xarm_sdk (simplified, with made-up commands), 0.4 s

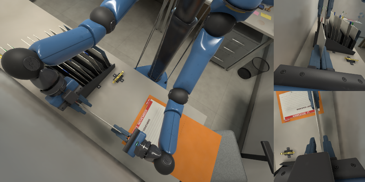R 699 74 290, -12 48 -87, 98 21 -3, 22. L 671 209 224, 19 -96 -19, -98 -20 2, 6. Base. Camera 681 260 760, -34 -19 -92, -69 71 11
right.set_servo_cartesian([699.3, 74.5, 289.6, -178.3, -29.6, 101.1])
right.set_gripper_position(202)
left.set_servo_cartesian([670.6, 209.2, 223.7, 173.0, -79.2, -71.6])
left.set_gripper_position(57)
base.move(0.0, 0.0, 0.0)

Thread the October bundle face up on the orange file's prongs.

right.set_servo_cartesian([695.7, 87.6, 267.2, -178.4, -29.1, 101.2])
left.set_servo_cartesian([670.4, 209.1, 224.0, 172.8, -79.5, -71.3])
left.set_gripper_position(3)
base.move(0.1, -0.1, 0.0)
